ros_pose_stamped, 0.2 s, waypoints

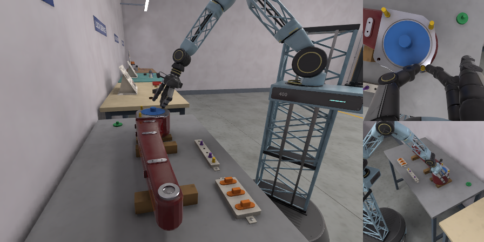R 429 -617 172, 38 -19 -91, -48 -88 -2, 10, tips 0 -19 175, 30 100 175, 0 14 177, -30 95 176. Camera 1149 125 441, -72 -60 -34, -64 76 1
pose: {position: {x: 0.4294, y: -0.6173, z: 0.1719}, orientation: {x: 0.946, y: -0.243, z: 0.211, w: 0.044}}
gripper: {position: 0.0104}
thumb: {thumb_x: 0.0000, thumb_y: -0.0193, thumb_z: 0.1746}
index: {index_x: 0.0303, index_y: 0.0999, index_z: 0.1752}
middle: {middle_x: 0.0000, middle_y: 0.0145, middle_z: 0.1773}
ring: {ring_x: -0.0303, ring_y: 0.0955, ring_z: 0.1762}

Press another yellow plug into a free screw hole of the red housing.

pose: {position: {x: 0.4294, y: -0.6175, z: 0.1767}, orientation: {x: 0.946, y: -0.243, z: 0.209, w: 0.045}}
gripper: {position: 0.0337}
thumb: {thumb_x: 0.0000, thumb_y: -0.0325, thumb_z: 0.1756}
index: {index_x: 0.0303, index_y: 0.1157, index_z: 0.1651}
middle: {middle_x: 0.0000, middle_y: 0.0283, middle_z: 0.1778}
ring: {ring_x: -0.0303, ring_y: 0.1143, ring_z: 0.1655}
